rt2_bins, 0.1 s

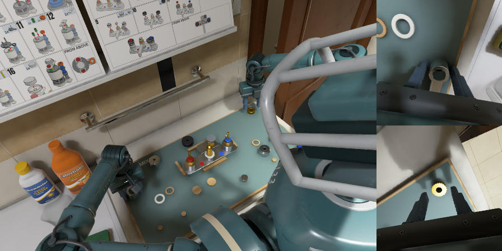R 566 -287 887, 0 0 -100, -33 -94 0, 47. L 478 304 866, 0 0 -100, 7 100 0, 50. Base. Camera -57 310 1661, 63 -29 -72, -50 -86 -9

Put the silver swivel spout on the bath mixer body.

0 128 128 128 128 128 128 145 128 128 128 128 128 128 140 128 128 128
